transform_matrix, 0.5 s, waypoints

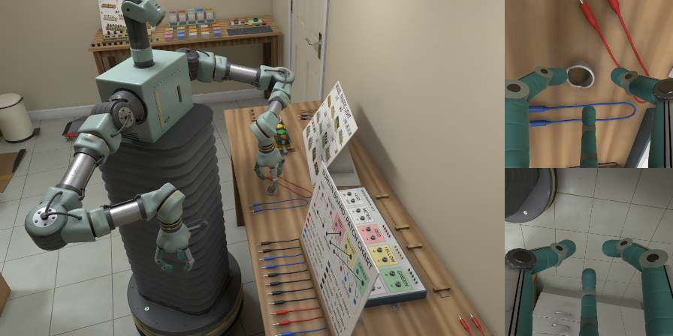R 303 -385 107, -2 -2 -100, 29 -96 1, 35, tips 0 -25 147, 22 13 147, -22 13 147. L 406 141 69, 7 16 -98, 41 89 17, 55, tips 0 36 146, 31 -18 147, -31 -18 147. Base. Camera 838 -1032 1016, -33 74 -58, 93 37 -4
right matrix: 0.957 0.288 -0.017 0.303 0.288 -0.958 -0.019 -0.385 -0.022 0.013 -1.000 0.107; gripper: 0.035; thumb: 0.000 -0.025 0.147; index: 0.022 0.013 0.147; middle: -0.022 0.013 0.147
left matrix: -0.908 0.413 0.070 0.406 0.419 0.894 0.160 0.141 0.003 0.174 -0.985 0.069; gripper: 0.055; thumb: 0.000 0.036 0.146; index: 0.031 -0.018 0.147; middle: -0.031 -0.018 0.147
base: 0.000 0.000 0.000

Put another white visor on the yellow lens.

right matrix: 0.957 0.288 -0.017 0.303 0.288 -0.957 -0.020 -0.384 -0.022 0.014 -1.000 0.107
left matrix: -0.893 0.444 0.077 0.408 0.451 0.879 0.155 0.142 0.001 0.173 -0.985 0.019; gripper: 0.056; thumb: 0.000 0.037 0.147
